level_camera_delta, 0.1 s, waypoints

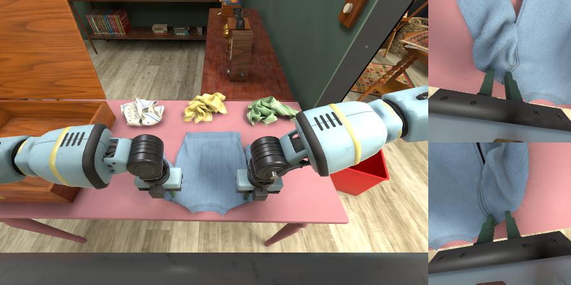R 114 520 200, -1 100 -1, 100 1 -2, 23. L -141 520 207, 1 100 0, 100 -1 -1, 22. Base. Head 0 52. Camera 535, 0 79 62, 100 0 0

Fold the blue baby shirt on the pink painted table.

R505500500500500501507 L496499501500499500508 B500500500 E498500
